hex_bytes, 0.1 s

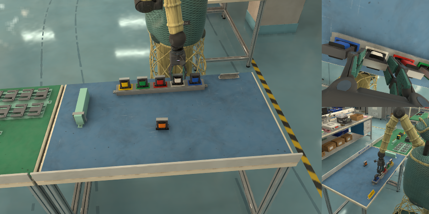R 59 931 1206, 1 100 0, -100 1 -6, 59. Base. Camera 1027, -3 70 71, 100 4 0

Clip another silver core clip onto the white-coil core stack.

8008018178008008008EC800800800
